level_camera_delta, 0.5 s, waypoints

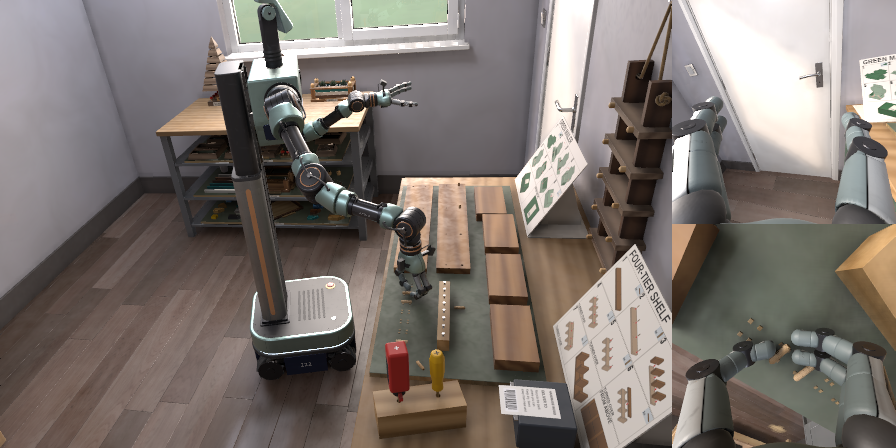R 126 967 1213, 0 100 -1, 57 0 -82, 15, tips 0 -17 130, 12 15 130, -12 15 131. L 252 696 2203, 100 -1 4, 5 24 -97, 126, tips 0 75 145, 12 -74 147, -12 -74 147. Base. Camera 1784, -5 51 86, 100 10 0

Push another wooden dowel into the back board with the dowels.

R500504501500500500500t500500500i500499500m500501500 L500500500 B501500500
